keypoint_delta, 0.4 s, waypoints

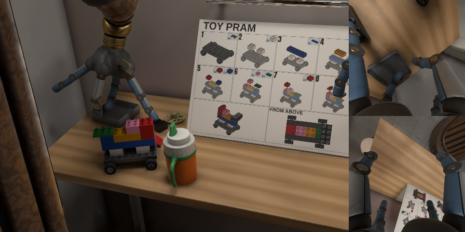R 365 495 880, 0 100 0, -78 0 62, 195, tips 0 -110 179, 109 0 179, 0 109 179, -109 0 179. L -263 664 1287, -29 95 -10, -25 -18 -95, 45, tips 0 32 179, 146 0 158, 0 -33 179, -146 0 158. Base. Camera 716, -5 48 88, 99 10 0

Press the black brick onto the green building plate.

R500500500 L497501503497498498499499507t500500499i489499509m500500500r500500500 B499500500
